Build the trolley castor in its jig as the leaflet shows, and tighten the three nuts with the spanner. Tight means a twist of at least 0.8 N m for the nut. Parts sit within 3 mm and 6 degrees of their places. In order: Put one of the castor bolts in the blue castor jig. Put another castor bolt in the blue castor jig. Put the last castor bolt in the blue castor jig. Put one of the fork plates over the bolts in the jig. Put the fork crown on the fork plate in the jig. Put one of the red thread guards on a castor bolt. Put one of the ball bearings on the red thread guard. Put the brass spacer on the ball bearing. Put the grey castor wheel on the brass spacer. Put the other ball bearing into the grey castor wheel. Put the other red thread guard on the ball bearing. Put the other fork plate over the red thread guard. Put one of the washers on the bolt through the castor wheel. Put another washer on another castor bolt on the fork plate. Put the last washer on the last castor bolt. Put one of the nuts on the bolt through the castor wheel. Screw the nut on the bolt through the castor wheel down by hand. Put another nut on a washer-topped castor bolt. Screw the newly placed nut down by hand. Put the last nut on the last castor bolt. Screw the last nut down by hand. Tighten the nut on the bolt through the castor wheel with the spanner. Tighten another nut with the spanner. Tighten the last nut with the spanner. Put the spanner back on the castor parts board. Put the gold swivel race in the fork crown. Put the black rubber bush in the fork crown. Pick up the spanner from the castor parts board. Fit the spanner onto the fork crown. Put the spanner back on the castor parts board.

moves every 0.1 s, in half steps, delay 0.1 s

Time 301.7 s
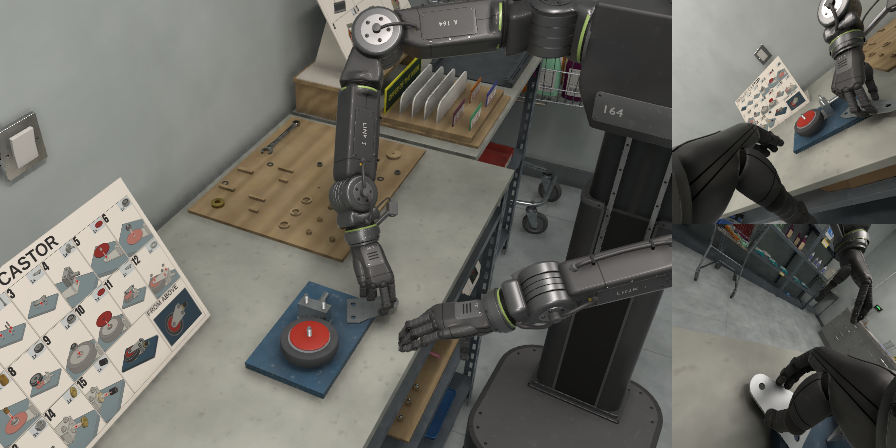C537 R519727489500600500538500408030t512517604i519558605m506563605r492534548l482534544e519631561 L537705441471596503595529490080t513510603i518411604m503410605r489410602l476412586e642646443

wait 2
R504496502t501506499r500501500
R504492502t501504499i500499500m500497500r500500501l500500501
R503488500t501496500i500507501m500503500r500499505l500499503e501504507
R503486500t500497500i500506500m500501500r500497505l500499504
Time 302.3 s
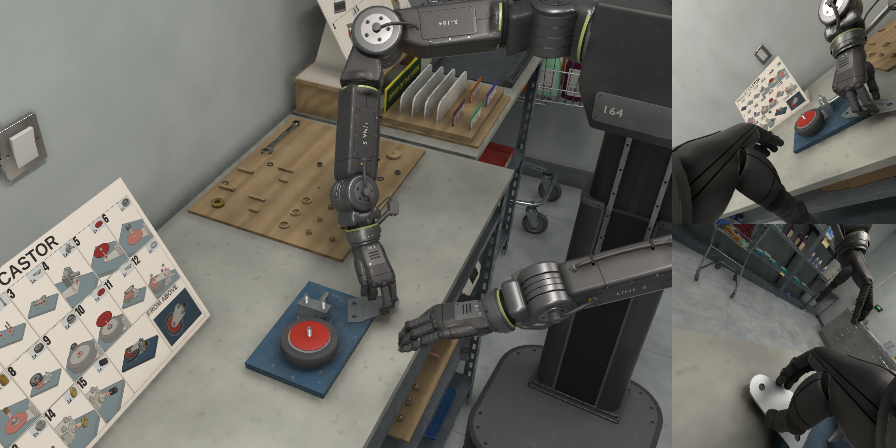C537 R519727490500600500539500408030t512517604i520558605m506563605r491536547l482535543e519631562 L537705441471596503595529490080t513510603i518411604m503410605r489410602l476412586e642646443

R497490500500504500500t500491500i500510500m500507500r500499506
R492494497500508500500t500488500i500513500m500512500
Rt500484500i500516500m500516500r500501503l500500501
Rt500483500i500517500m500517500l500500501
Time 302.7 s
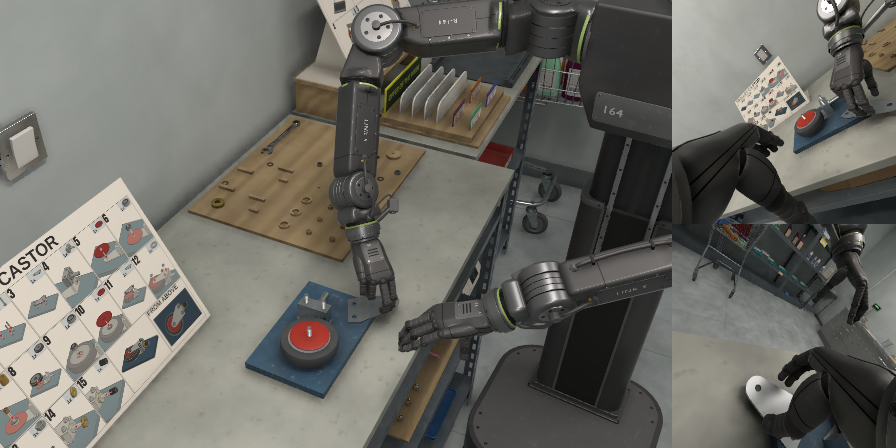C537 R518725489500600500537500407047t512510604i520570605m506570605r491533554l481534547e519631563 L537705441471596503595529489080t513510603i518411604m503410605r489410602l476412586e642646443

Rt500485499i500514499m500514500l500500501
R503498500l500500501
hold
Rl501499502
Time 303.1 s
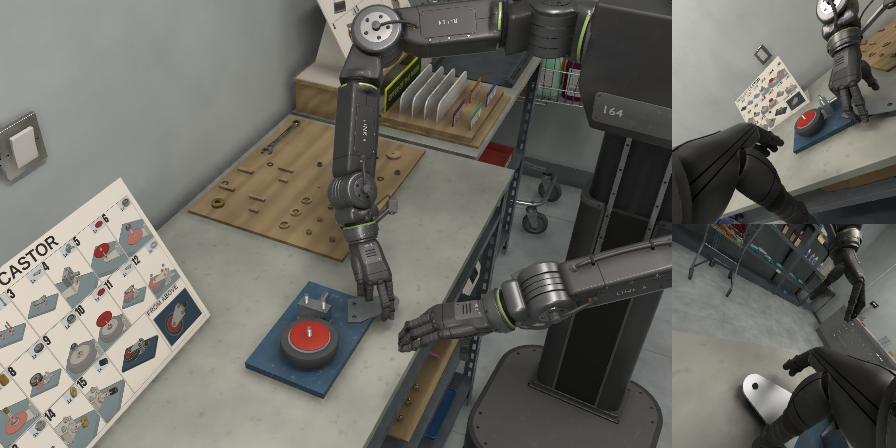C537 R518725489500600500535500406080t512490603i520589605m506589605r492534556l481534548e519631563 L537705441471596503595529490080t513510603i518411604m503410605r489410602l476412586e642646443

Ri499501500m499495500
Ri497501500m498473495
Ri495500500m499454477
Ri494500500m500458464
Rm500478468
